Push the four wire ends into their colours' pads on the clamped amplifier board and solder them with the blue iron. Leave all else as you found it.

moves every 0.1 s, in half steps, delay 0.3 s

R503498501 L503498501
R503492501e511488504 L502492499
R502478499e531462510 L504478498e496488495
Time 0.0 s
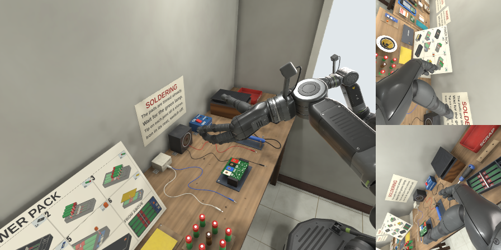C534 R621614480418506443450544575096t515488623i521606624m504606625r487607622l472604602e716667479 L511573374428514568558458569096t515512623i521394624m504394625r487393622l472396602e582576288

R504460498501500502500e544434511 L505460498501500502500e491474495
R504448498e546418510 L505446498e489462496
R504440500e540412510 L504438498e488454499
R503446501e531422506 L503444501e488454499
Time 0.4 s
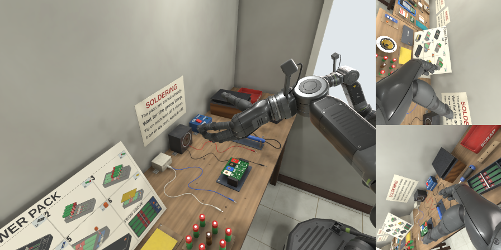C534 R621611479418506443450543575096t515488623i521606624m504606625r487607622l472604602e719663480 L511571373428514568558457569096t515512623i521394624m504394625r487393622l472396602e582575288

R501456502e523434498 L501454502e490458498
R499458503e520438495 L500458504e490458498
R499458503e521436497 L500458504e491456500
R502458504e521436497 L500458504e491456500
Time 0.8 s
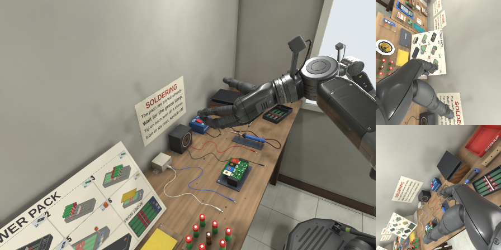C534 R622600479418506443450543575096t515488623i521606624m504606625r487607622l472604602e726647482 L512559373428513569558458569096t515512623i521394624m504394625r487393622l472396602e580567288

R502462504e521438497 L500458504e489458500
R500466504e523440496 L498464505e489462500
R499482503499500498500e523450496 L498478505499500498500e489472500
R499496503e514472498
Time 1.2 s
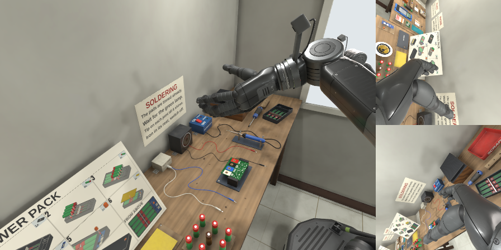C534 R622592479418506443450543575096t515488623i521606624m504606625r487607622l472604602e730634481 L511551373428513568558458569096t515512623i521394624m504394625r487393622l472396602e578558287

Re507492501
L501500502
hold
hold
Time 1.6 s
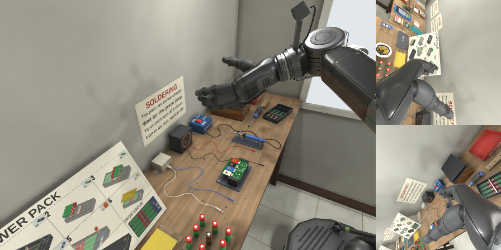C534 R622589479418506443450544575096t515488623i521606624m504606625r487607622l472604602e734625480 L511548374428514568558457569096t515512623i521394624m504394625r487393622l472396602e576552288

hold
B503507506
R501498502 B507518517
B511531529
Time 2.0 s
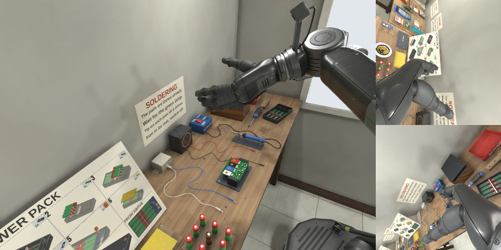C534 R622589479418506443450544575096t515488623i521606624m504606625r487607622l472604602e735625481 L511548374428514568558457569096t515512623i521394624m504394625r487393622l472396602e576553288

B515543539
B518551545
B520556550
B520558552
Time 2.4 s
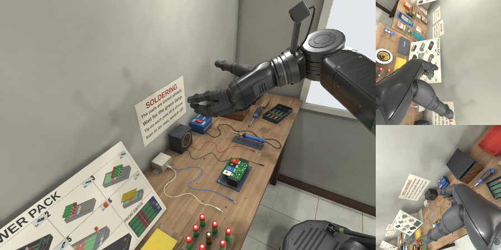C534 R607589474422506438446543572096t515488623i521606624m504606625r487607622l472604602e722625481 L504547361424514564554458573096t515512623i521394624m504394625r487393622l472396602e573553281

B519555551
B518551547
B515543539
B512533529
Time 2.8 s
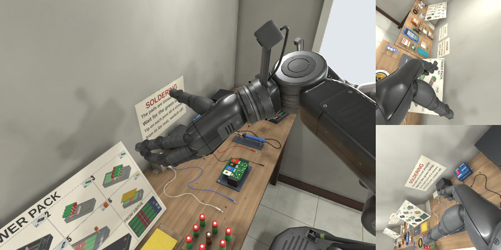C534 R572589456431506428437544564096t515488623i521606624m504606625r487607622l472604602e683625479 L483548331417514553544457579096t515512623i521394624m504394625r487393622l472396602e564553259

B507520519
hold
hold
hold
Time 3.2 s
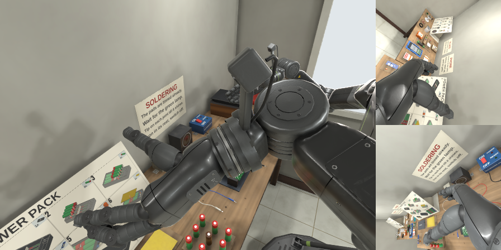C534 R543589436440506420430544556096t515488623i521606624m504606625r487607622l472604602e652625473 L471548301411514543534457584096t515512623i521394624m504394625r487393622l472396602e560552240

hold
hold
hold
hold
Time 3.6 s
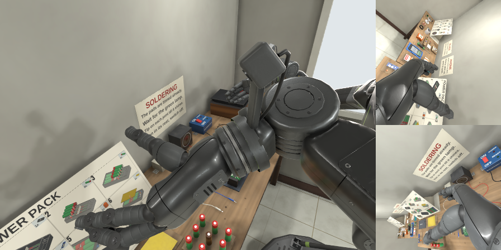C534 R543589436441506419429543555096t515488623i521606624m504606625r487607622l472604602e649625472 L472547300410514542533458584096t515512623i521394624m504394625r487393622l472396602e560552238

hold
hold
hold
Li499500500m500508500r500502501
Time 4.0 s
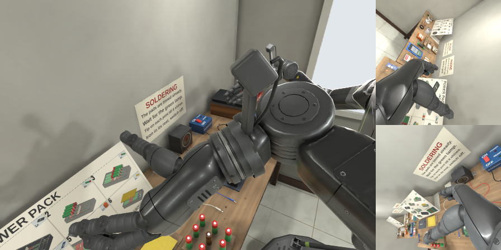C534 R541589434441506419429544555096t515488623i521606624m504606625r487607622l472604602e648625472 L471548298410514542533457584096t515512623i521394624m504394625r487393622l472396602e560553238

Li497500500m500530494r500525500l501510505
Li495500500m501553474r501555484l504540505
Li495500500m502551454r502559458l507562483
Lm502529458r502537446l506551456
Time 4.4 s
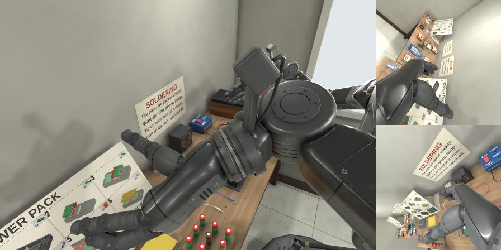C534 R542589434441506419429543555096t515488623i521606624m504606625r487607622l472604602e648625472 L471548299410514542533457584096t515512623i521394624m504399625r487395622l472396602e560553238

Lr501512463l503523457
Lm500501492r501501485l500502474
Lr501500496l500500494
Lm500500499l501500498
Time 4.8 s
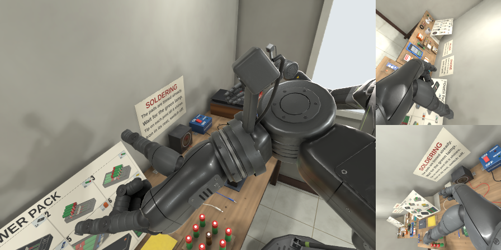C534 R542589434441506419429543555096t515488623i521606624m504606625r487607622l472604602e648625472 L471548299410514542533457584072t515512623i515395624m506456579r489460574l479462576e560553238

Lr500500499l501500498
Rt502501500i500501500
Rt524515503i501509496m500505499r500501500
Rt552545494i502520490m500517497r499510496l499503498
Rt557573475i505535476m500530490r498521491l496505496
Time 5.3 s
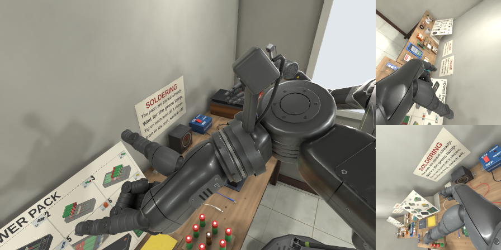C534 R542589434441506419429543555096t515488623i521606624m504606625r487607622l472604602e648625472 L471548299410514542533457584072t515512623i515395624m506456575r490460566l479461561e560553238

Rt528588457i505531475m500537481r496525487l491512490
Rt493573458i503517484m501528481r496525482l489518483
Rt479542475i501505494m501514489
Rt485516492i500499501m500504496r499506495l497504495
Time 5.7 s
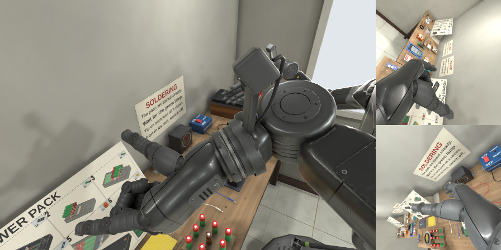C534 R542589434441506419429544555073t576544610i525633608m504631619r486623616l470606601e648625472 L471548299410514542533457584072t515512623i515395624m506456575r490460566l479461560e560553238

Rt493500502i495485514m499488510r500496503l499502498
Rt494485510i490455528m499447522r501465519l501487510
Rt485471512i491424526m500406499r505419508l507451514
Rt472461505i497425512m502413464r507409468l515424490
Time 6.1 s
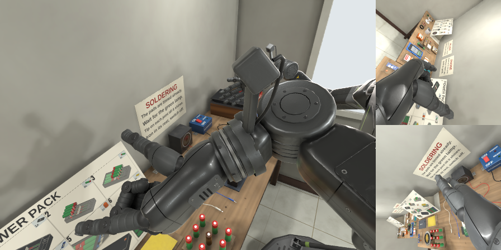C534 R542589434441506419429543555031t561600576i526641599m504651605r483641602l461619590e648625472 L471548299410514542533457584072t515512623i515395624m506456575r490460566l479461560e560553238

Rt466461494i501453500m503450450r505439449l514436460
Rt472460493i501481497l514473458
Rt473460491i499492498r501498486l505497477
Rt474460491i499493498m500499497r500500494l501500494
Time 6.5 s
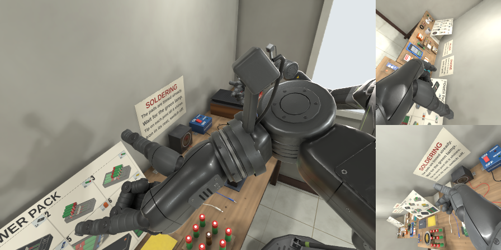C534 R542589434441506419429544555000t552587590i516566628m505550595r489546595l468549595e648625472 L471548299410514542533457584072t515512623i515395624m506456575r490460566l479461560e560553238

Rt473458490i499494498r500501496l500501497
Rt475460491i498495498
Ri498497499
R500498500t489467494i498497499
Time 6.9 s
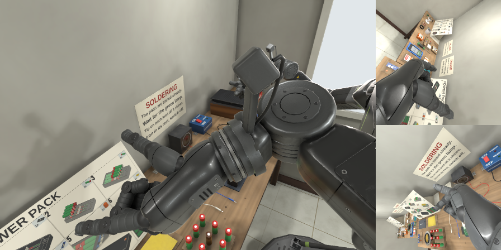C534 R542589434441506419429544555000t552587591i515561628m506544575r490540569l479539561e648625472 L471548299410514542533457584072t515512623i515395624m506456575r490460566l479461560e560553238

R500496496496498500500t494488498i497500500
R502494490491494500500t495493499i498499499
R501490484486492502500t499498499e498498501
R502484479481490502500t499498500e499496503
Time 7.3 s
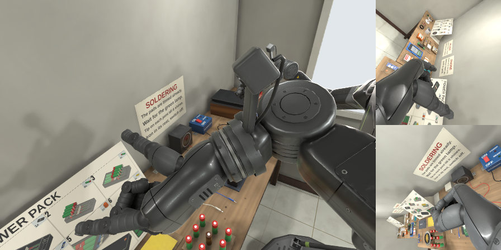C534 R542589434441506419429544555000t528548581i517551625m506544575r490540566l478539560e648625472 L471548299410514542533457584072t515512623i515395624m506456575r490460566l479461560e560553238

R504480474477486502500e497496503
R506474471470484502500t499500500e496498500
R506470469465482500500e496498500
R506462469461482500500t500501499i498502500e494496501
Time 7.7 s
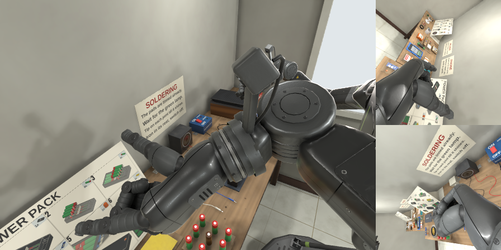C534 R542586430446497416426548546000t525543580i517546624m506544575r490540566l478539560e648625472 L471548299410514542533457584072t515512623i515395624m506456575r490460566l479461560e560553238

R506458471456480500500e492496501
R508454474451480498500e495500502
R509448481444480497500e492498501
R508444488438480495500e492498501
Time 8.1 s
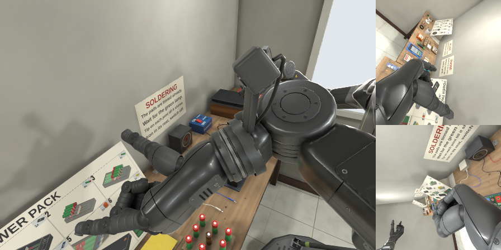C534 R544580424455478413421556527000t525543580i517546624m506544575r490540566l478539560e647624472 L471548299410514542533457584072t515512623i515395624m506456575r490460566l479461560e560552238

R503444497438480493500e492496501
R499444507433482489500e489496500
R493446519428482487500e489496500
R487452530426484483500e489496500
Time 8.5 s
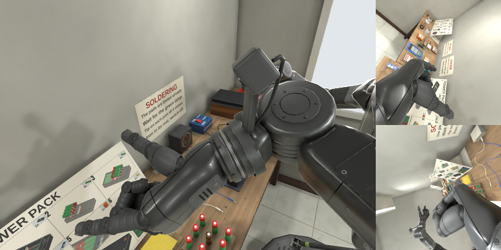C534 R546567420467444424421561489000t525543580i518546624m506544575r490540566l478539560e645624473 L471548299410514542533457584072t515512623i515395624m506456575r490460566l479461560e560553238

R479458540424486477500e489496500
R471470548422486474500e487496501
R461482555421488470500e487496501
R452498559420488464500e487494501
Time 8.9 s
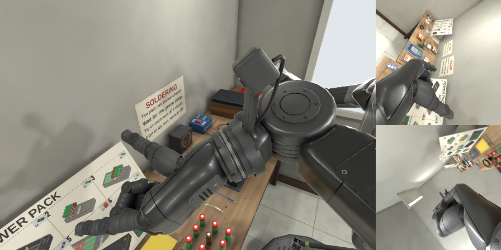C534 R544556425467417455431554452000t525543580i518546624m506544575r490540566l478539560e643622473 L471548299410514542533457584072t515512623i515395624m506456575r490460566l479461560e560553238

R448514559422490459500e487494501
R444534556423490456500e489496500
R442548551427492454500
R441564544427492450500
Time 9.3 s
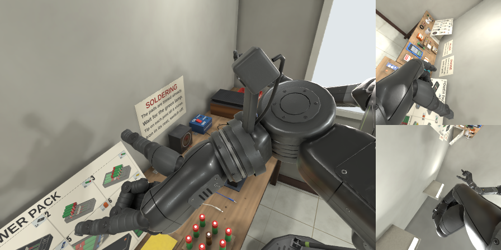C534 R536553436453412493444536426000t525543580i518546624m506544575r490540566l478539560e641621473 L471548299410514542533457584072t515512623i515395624m506456575r490460566l479461560e560553238

R445578534431492446500e490492502
R451588522433490445500
R459596507437490443500e490492502
R469602499441490443500e490494502
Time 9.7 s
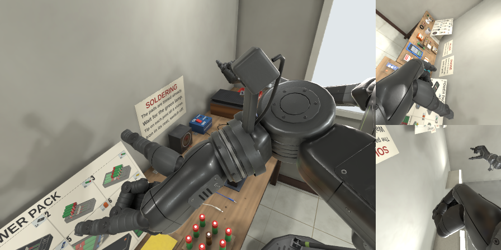C534 R522565448425443533457505410000t525543580i518546624m506544575r490540566l478539560e638620473 L471548299410514542533457584072t515512623i515395624m506456575r490460566l479461560e560553238

R479602488445488442500e490492502
R487602482448490443500e492494501
R495598485450492444500e491496500
R500596496455496444500e490502498
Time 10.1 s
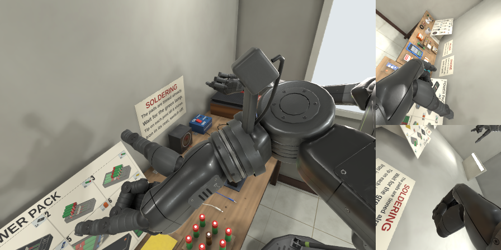C534 R513587450409493542460482410000t525543580i518546624m506544575r490540566l478539560e636619474 L471548299410514542533457584072t515512623i515395624m506456575r490460566l479461560e560553238

R507592501459496444500e491506495
R513584500463496449500e490510493
R520574495465494452500e492512493
R524564489468492458500e492512493
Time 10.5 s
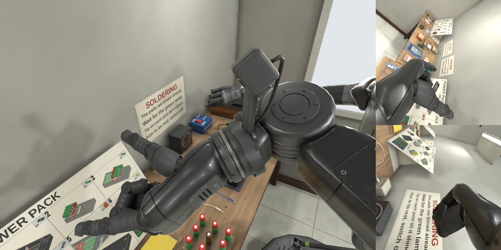C534 R512609447415541532454469417000t525543580i518546624m506544575r490540566l478539560e634619474 L471548299410514542533457584072t515512623i515395624m506456575r490460566l479461560e560553238

R526550486472490462500e494508492
R526540484474490468500e495508494
R524528485477490473500e493506494
R521524484481490478500
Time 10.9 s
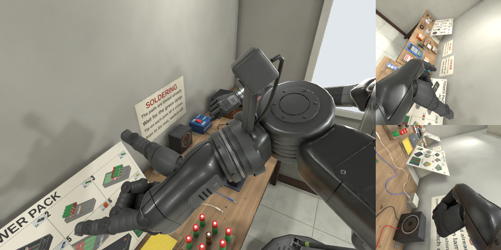C534 R517625444432572514448466422000t525543580i518546624m506544575r490540566l478539560e633621472 L471548299410514542533457584072t515512623i515395624m506456575r490460566l479461560e560553238

R518514487485492482500
R514510492488494488500
R509506496492496493500
R506502499
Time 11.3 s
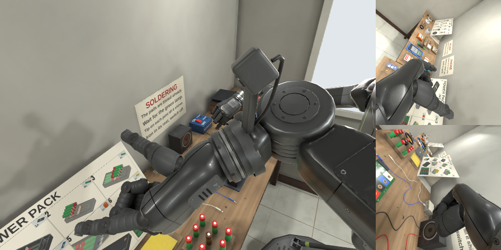C534 R522631440445584499447464424000t525543580i518546624m506544575r490540566l478539560e632622471 L471548299410514542533457584072t515512623i515395624m506456575r490460566l479461560e560553238

hold
hold
hold
hold
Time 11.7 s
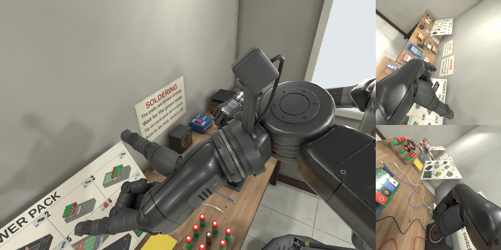C534 R524633439449586493447463424000t525543580i518546624m506544575r490540566l478539560e632622471 L471548299410514542533457584072t515512623i515395624m506456575r490460566l479461560e560553238

hold
hold
R502498504
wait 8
L502528499511494491500t500499500i500504501
L504558498523490483500t500494502i500512502
L506576499531486477500t500488501i500517497
